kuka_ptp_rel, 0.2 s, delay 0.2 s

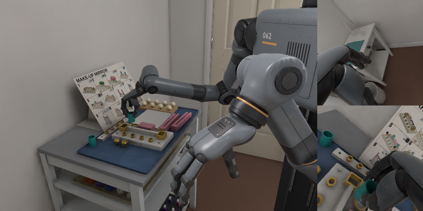R joints -4 23 9 108 1 -78 39, 490 -482 890, 0 0 -100, 74 -68 0, 23, tips 17 28 123, 25 68 124, 6 67 124, -14 43 56. L joints 5 0 -12 140 -7 -109 9, 452 203 1042, 0 0 -100, -100 0 0, 96, tips 17 13 122, 29 -106 123, 6 -107 125, -18 -107 121. Torso joints 712. Camera 627 522 1346, -24 -89 -38, -96 28 -4

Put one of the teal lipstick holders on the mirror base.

R: PTP_REL {A1 -0.43, A2 -0.29, A3 -0.03, A4 -1.05, A5 -0.18, A6 1.54, A7 -0.04}
R: GRIP(7.2)
R: SET_thumb({thumb_x -0.6, thumb_y 1.4, thumb_z 0.0})
L: PTP_REL {A1 -0.02, A2 0.00, A3 -0.11, A4 0.06, A5 -0.08, A6 -0.03, A7 0.04}
